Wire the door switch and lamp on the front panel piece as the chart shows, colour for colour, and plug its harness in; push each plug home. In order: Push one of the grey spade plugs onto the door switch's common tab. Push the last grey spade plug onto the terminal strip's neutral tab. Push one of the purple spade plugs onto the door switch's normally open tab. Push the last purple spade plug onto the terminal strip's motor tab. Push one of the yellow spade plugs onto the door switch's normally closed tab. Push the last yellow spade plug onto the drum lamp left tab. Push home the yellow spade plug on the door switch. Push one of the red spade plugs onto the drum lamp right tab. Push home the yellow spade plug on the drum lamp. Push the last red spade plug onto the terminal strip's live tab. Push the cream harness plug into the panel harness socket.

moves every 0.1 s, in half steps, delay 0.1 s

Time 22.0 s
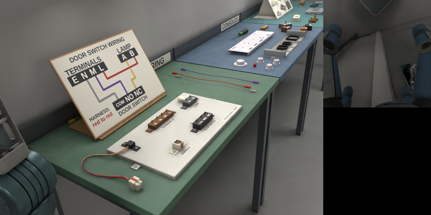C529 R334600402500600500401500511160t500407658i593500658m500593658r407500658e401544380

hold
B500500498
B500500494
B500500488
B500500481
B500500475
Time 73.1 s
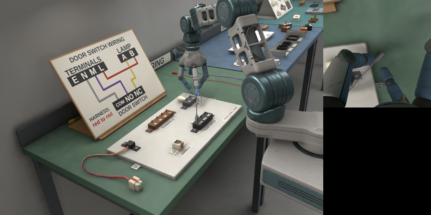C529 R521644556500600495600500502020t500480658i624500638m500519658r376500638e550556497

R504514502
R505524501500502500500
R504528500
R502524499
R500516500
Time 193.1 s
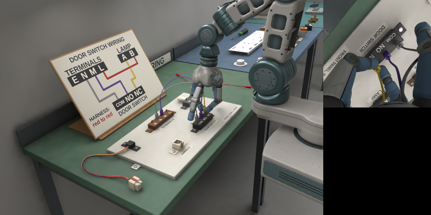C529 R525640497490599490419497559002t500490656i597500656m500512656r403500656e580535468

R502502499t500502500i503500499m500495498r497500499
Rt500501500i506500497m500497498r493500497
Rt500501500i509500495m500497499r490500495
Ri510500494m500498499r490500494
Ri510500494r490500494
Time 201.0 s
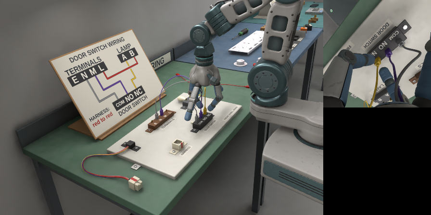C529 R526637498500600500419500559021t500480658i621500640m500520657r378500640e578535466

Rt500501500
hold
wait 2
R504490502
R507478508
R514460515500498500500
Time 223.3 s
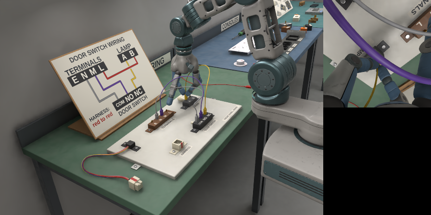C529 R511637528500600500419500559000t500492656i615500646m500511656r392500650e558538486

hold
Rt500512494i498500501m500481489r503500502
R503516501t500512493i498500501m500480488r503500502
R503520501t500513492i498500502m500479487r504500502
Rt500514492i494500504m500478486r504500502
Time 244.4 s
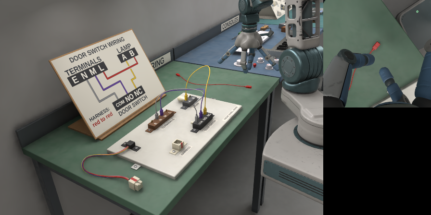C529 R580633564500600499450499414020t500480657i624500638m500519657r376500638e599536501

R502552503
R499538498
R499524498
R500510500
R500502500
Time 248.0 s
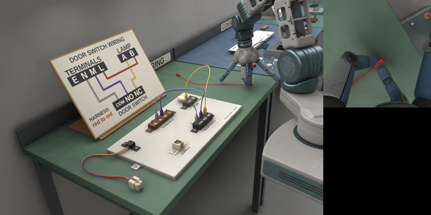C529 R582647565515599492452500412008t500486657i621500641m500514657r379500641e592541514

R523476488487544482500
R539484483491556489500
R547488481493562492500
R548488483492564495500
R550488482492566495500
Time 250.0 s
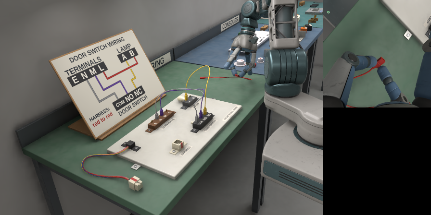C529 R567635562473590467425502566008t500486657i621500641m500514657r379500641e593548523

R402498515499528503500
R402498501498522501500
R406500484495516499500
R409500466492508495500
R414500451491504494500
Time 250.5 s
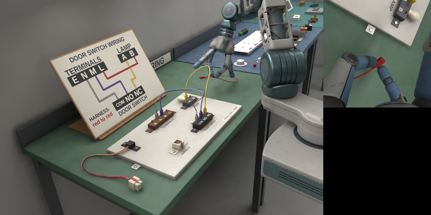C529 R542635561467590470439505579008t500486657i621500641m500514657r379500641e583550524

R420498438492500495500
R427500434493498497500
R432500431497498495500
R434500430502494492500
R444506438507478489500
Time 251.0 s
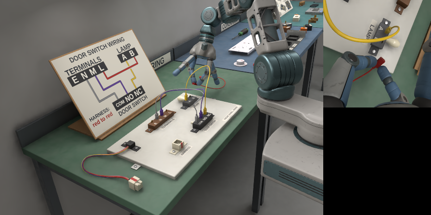C529 R522635545473590465440512579008t500486657i621500641m500514657r379500641e571547517

R457514452509464488500
R473516472507460489500
R486512485506464494500
R494508494503474498500
R498506497502484499500
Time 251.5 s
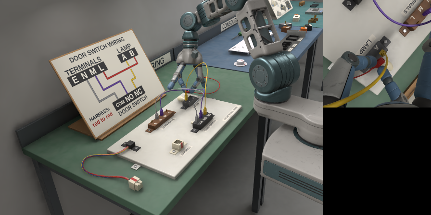C529 R514638535490593465420514558008t500486657i621500641m500514657r379500641e559547509

R499504498502492499500
hold
hold
hold
R501504502
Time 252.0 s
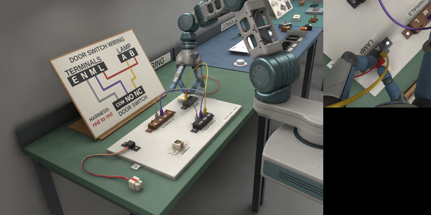C529 R514638535493594466417514554008t500486657i621500641m500514657r379500641e558547509

R501508502
R501510502
R499508503
R500508500
R500510500
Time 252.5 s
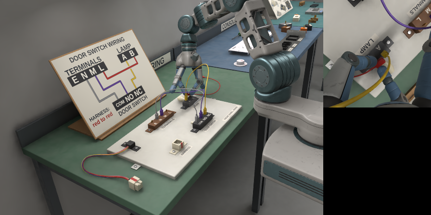C529 R514641535493594466417513554008t500486657i621500641m500514657r379500641e558547510

R500510500
R502508499
R502508499
R503510498
hold
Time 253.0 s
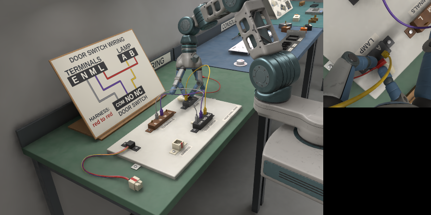C529 R514642535493594466417513554009t500487656i621500641m500516658r379500641e557548510

hold
R500502500
hold
hold
hold
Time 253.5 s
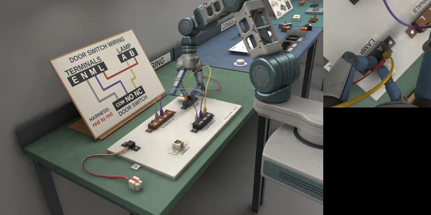C529 R514643535493594466417514554008t500487656i621500641m500514657r379500641e557548510

hold
hold
hold
hold
hold
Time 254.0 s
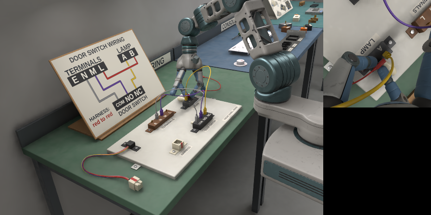C529 R514643535493594466417514554008t500487656i621500641m500514657r379500641e557548510

hold
R499490498504510500500
R501480497509522499500
R500480493518538499500
R499490491522548498500e507464423
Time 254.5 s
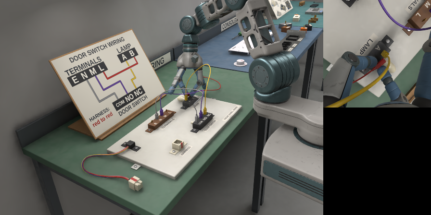C529 R514640535490595471424511564007t500487656i621500641m500514657r379500641e558545507

R501496490525552494500
R499498491522548494500
R500502496513530494500
R500508500505510497500
R498510501
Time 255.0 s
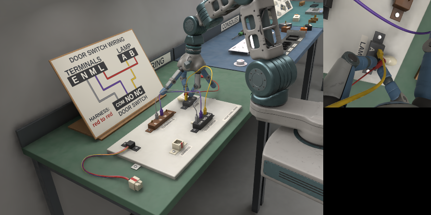C529 R514640534486599492453501588007t500487656i621500641m500513657r379500641e559539490

R499510498
R499508498
R497506499
R497504499
hold
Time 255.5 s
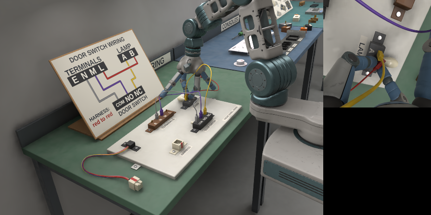C529 R514642533486599492452501588007t500487656i621500641m500513657r379500641e559539490

hold
hold
hold
hold
R501490502
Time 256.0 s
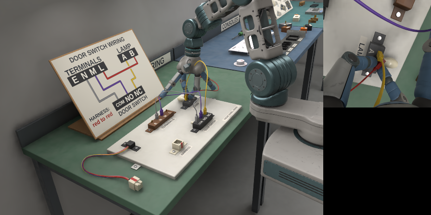C529 R514642533487599492452501588006t500487656i621500641m500513657r379500641e559539490

R501480502502498496500t500501500i499500501m500498499r501500501
R504480507509484488500i498500502r502500501
R506488510514470477500i497500502r502500502
R508496514520460471500m500498499r503500502
R510500513524458469500i498500502r505500504
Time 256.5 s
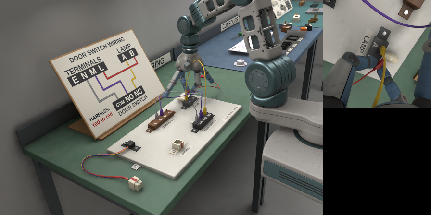C529 R515639535498600498440500580006t500487657i619500643m500513656r381500642e557539488

R511500510524462474500i494500504r504500503
R508500509523470479500r504500503
R507500508518478487500i497500502r503500502
R505500504511486491500i498500502
Ri499500501r502500501
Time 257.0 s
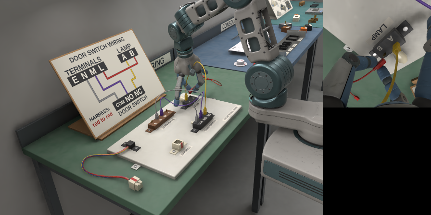C529 R518639538513597518420500560006t500487657i614500646m500513656r386500647e552539483

hold
hold
hold
hold
hold
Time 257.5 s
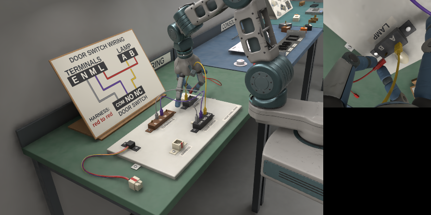C529 R518639538514597519419500559006t500487657i612500648m500513656r388500647e551539482

hold
hold
hold
hold
R503506501
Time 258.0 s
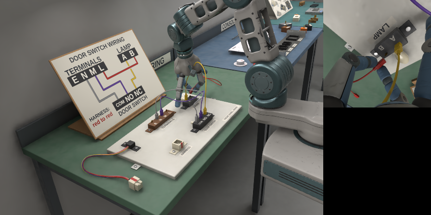C529 R518639538514597519419500559006t500487657i612500648m500513656r388500647e551539482

R503512501
R501510497
R497506495
R496500493
R497498495498500501500
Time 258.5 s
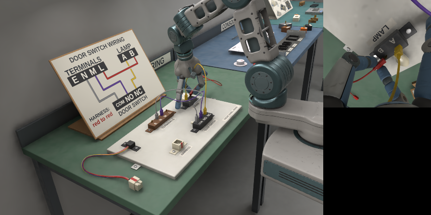C529 R518641538515597519419500559006t500487657i612500648m500513656r388500647e551539483

R498496497495500503500
R498496497493500504500
R497494495492500507500
R497494495492500507500
R497494495491500505500
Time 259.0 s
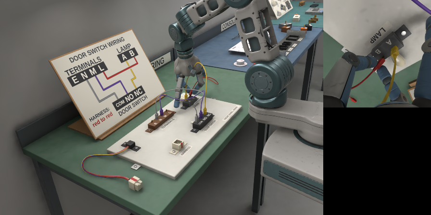C529 R517639537511598515419500559006t500487657i612500648m500512656r388500647e552539483

R494494494490500506500
R493496492491500508500
R495498491491500508500m500498499
R496500493490500506500
R495500496491500505500
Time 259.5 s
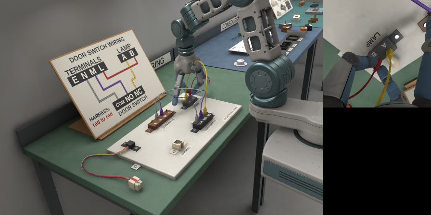C529 R515638534505600505419501559006t500487657i612500648m500512656r388500647e555538485

R495502496492500507500
R496504493491500508500
hold
hold
hold
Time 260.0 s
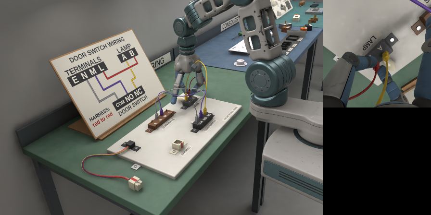C529 R514639533500600500419500559005t500487657i612500648m500512656r388500647e556538487

hold
hold
hold
Rt500505497m500492496r499500500
R500498500t500511494i498500501m500484491r502500502
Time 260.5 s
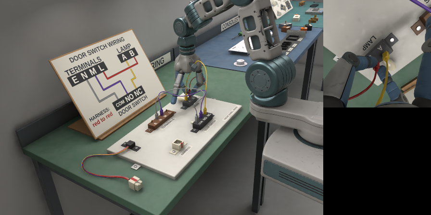C529 R514639533500600500419500559005t500487657i612500648m500512656r388500647e556538487

R500494500t500515491i495500503m500477485r506500504
R501490506i493500505
R503490512i493500504r506500504
R502494511t500514492i493500504r506500504
Ri496500502r506500503
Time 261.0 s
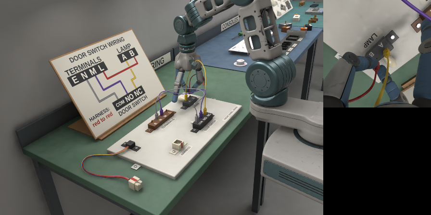C529 R515637535500600500419500559002t500489655i605500652m500510655r394500652e557538487

Ri495500502r503500501
hold
Ri496500502r503500502
R501506497497500499500r505500502
R501512495495500499500
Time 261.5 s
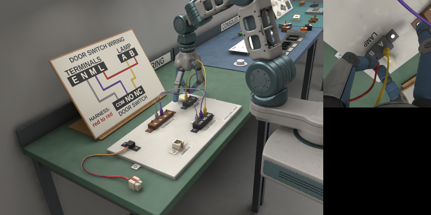C529 R515637535500600500419500559002t500489655i599500655m500510655r399500654e557538487

R501514497
R499512498
R500514500
R502518499
R502516499
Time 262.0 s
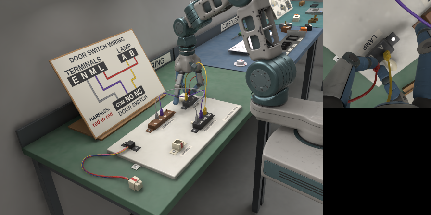C529 R515640534501600498419502559001t500489655i598500656m500510655r403500656e556539489

R500514500
R501512502
hold
hold
hold
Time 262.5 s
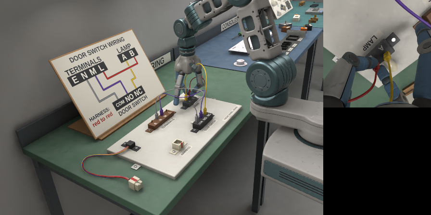C529 R515641534501600498419502559001t500489655i598500656m500510655r403500656e555539489

R500506500t500512493i499500500m500482489
R500502500t500508496m500488493
R500502500t500505498m500492496
R500502500t500503499m500495498
Rt500502500i501500500m500497499r499500500
Rt500501499i505500498m500498499r495500498
Rt500501500i508500496m500499500r492500496
Ri510500495r490500495
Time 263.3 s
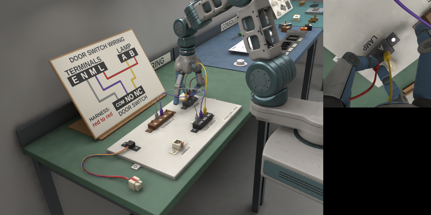C529 R515640534501600497419502559004t500488656i599500655m500511656r401500655e556539489

Rt500500501i511500494m500500501r490500494
Ri510500494r491500494
Ri508500494r492500495
Ri507500495r493500495
Ri505500496r494500496
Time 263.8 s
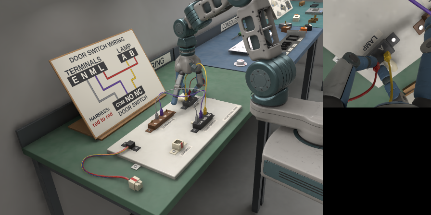C529 R515641534501600497419502559006t500487657i613500647m500512657r387500647e556539489

Ri504500497
R500498500i503500498r497500498
R500496500r498500498
R501494502i502500499
R501490502i502500499r499500499
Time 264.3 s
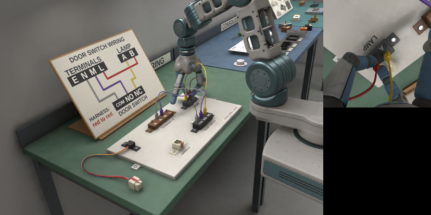C529 R515640534501600497419502559006t500487658i618500643m500512657r382500643e556539489

R501486502503500501500i503500497
R501484502
R500484500503500501500
R501484502
hold
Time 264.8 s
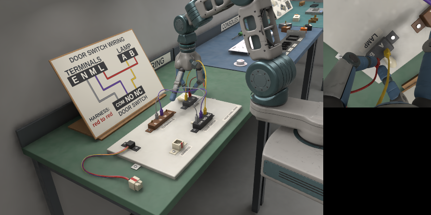C529 R515637534500600499419501559006t500487657i621500641m500512657r381500642e557538487

Rt500501500r499500500
Rt500504500i503500497m500497501r495500496
Rt500505500m500496501
Rt500501500i502500498
Rt500502499m500498499r499500499
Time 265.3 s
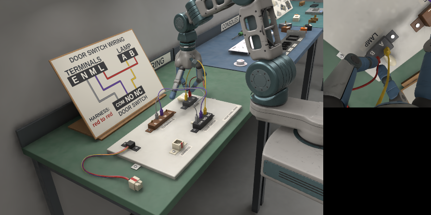C529 R515635534500600499419501559001t500490658i624500639m500510658r377500639e558538487

Rt500503499i499500501m500497498r501500501
Ri497500502
Rt500505498m500494497
Rt500510495i496500504m500485492r503500502
Rt500516490i494500505m500476485r505500504
